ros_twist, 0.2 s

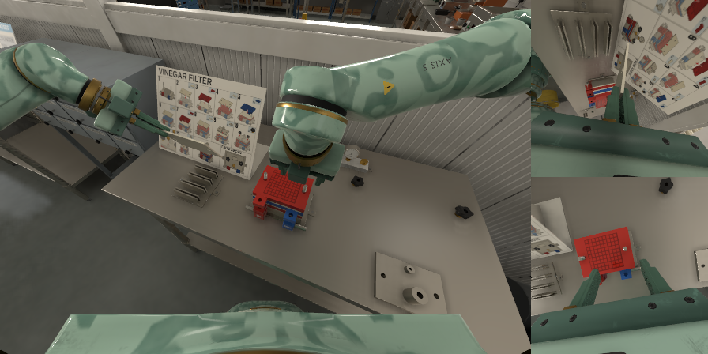R 384 -78 210, 31 -13 -94, -38 -93 0, 66. L 524 269 219, 16 -64 -75, 82 -34 47, 3. Base. Head 0 52. Camera 143 0 512, 61 0 -79, 0 -100 0

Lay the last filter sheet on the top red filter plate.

right_twist: {linear: {x: 0.000, y: 0.000, z: 0.000}, angular: {x: 0.00, y: 0.00, z: 0.00}}
right_gripper: {position: 0.066}
left_twist: {linear: {x: -0.112, y: -0.053, z: -0.035}, angular: {x: -0.44, y: -1.07, z: 0.01}}
left_gripper: {position: 0.000}
cmd_vel: {linear: {x: 0.000, y: 0.000}, angular: {z: 0.00}}
head: {pan: 0.00, tilt: 0.00}
